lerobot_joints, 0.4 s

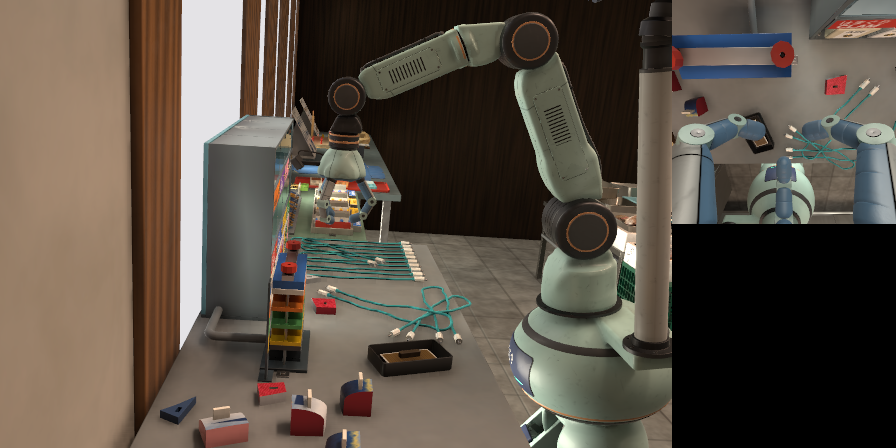R joints 3 9 99 1 63 117, 447 -19 257, 1 1 -100, -50 -86 -1, 44, tips 0 -31 133, 26 15 132, -26 15 133. Torso joints 245. Base. Camera 468 1254 577, -1 -97 -25, -100 0 7
{"j1.pos": 2.7, "j2.pos": 9.1, "j3.pos": 98.6, "j4.pos": 1.0, "j5.pos": 62.6, "j6.pos": 117.2, "grip.pos": 31, "thumb_x.pos": 0.0, "thumb_y.pos": -30.6, "thumb_z.pos": 132.5, "index_x.pos": 26.3, "index_y.pos": 14.7, "index_z.pos": 132.2, "middle_x.pos": -25.9, "middle_y.pos": 14.9, "middle_z.pos": 132.7, "t1.pos": 244.7, "forward.pos": 0.0, "left.pos": 0.0, "turn_left.pos": 0.0}

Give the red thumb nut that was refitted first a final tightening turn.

{"j1.pos": 3.1, "j2.pos": 6.0, "j3.pos": 101.9, "j4.pos": 1.2, "j5.pos": 63.2, "j6.pos": 113.6, "grip.pos": 31, "thumb_x.pos": 0.0, "thumb_y.pos": -30.5, "thumb_z.pos": 132.3, "index_x.pos": 26.9, "index_y.pos": 14.3, "index_z.pos": 132.2, "middle_x.pos": -25.9, "middle_y.pos": 15.6, "middle_z.pos": 132.8, "t1.pos": 244.7, "forward.pos": -0.1, "left.pos": -0.2, "turn_left.pos": 0.0}
